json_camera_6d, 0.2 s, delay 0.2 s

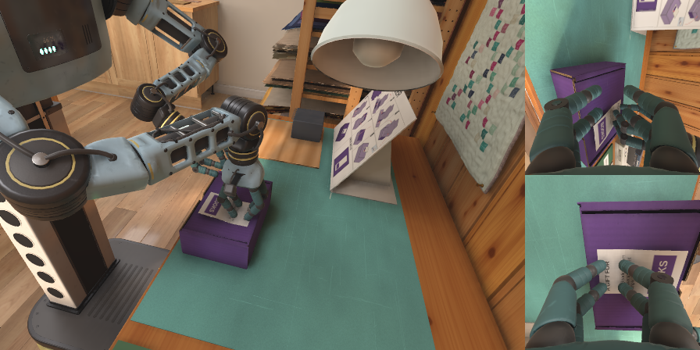R -43 75 660, -4 81 58, -97 -17 17, 15, tips 19 -16 131, 19 16 131, -19 16 131, -19 -16 131. L -103 -28 733, 74 63 22, 62 -53 -57, 28, tips 19 22 131, 19 -22 130, -19 -22 131, -19 22 131. Base. Camera 1246, 7 -80 -59
{"right": {"position": [-0.043, 0.075, 0.660], "rotation": [-0.239, 0.559, -0.794, -0.970, -0.169, 0.173], "gripper": 0.015, "thumb": [0.019, -0.016, 0.131], "index": [0.019, 0.016, 0.131], "middle": [-0.019, 0.016, 0.131], "ring": [-0.019, -0.016, 0.131]}, "left": {"position": [-0.103, -0.028, 0.733], "rotation": [0.245, -0.560, 0.791, 0.624, -0.534, -0.571], "gripper": 0.028, "thumb": [0.019, 0.022, 0.131], "index": [0.019, -0.022, 0.130], "middle": [-0.019, -0.022, 0.131], "ring": [-0.019, 0.022, 0.131]}, "base": [0.000, 0.000, 0.000]}

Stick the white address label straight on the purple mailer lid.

{"right": {"position": [-0.044, 0.082, 0.664], "rotation": [-0.242, 0.560, -0.792, -0.969, -0.175, 0.172], "gripper": 0.018, "thumb": [0.019, -0.016, 0.132], "index": [0.019, 0.017, 0.132], "middle": [-0.019, 0.019, 0.132], "ring": [-0.019, -0.019, 0.133]}, "left": {"position": [-0.021, -0.066, 0.802], "rotation": [0.247, -0.562, 0.789, 0.465, -0.646, -0.605], "gripper": 0.035, "thumb": [0.019, 0.026, 0.131], "index": [0.019, -0.026, 0.130], "middle": [-0.019, -0.026, 0.131], "ring": [-0.019, 0.026, 0.131]}, "base": [0.000, 0.000, 0.000]}
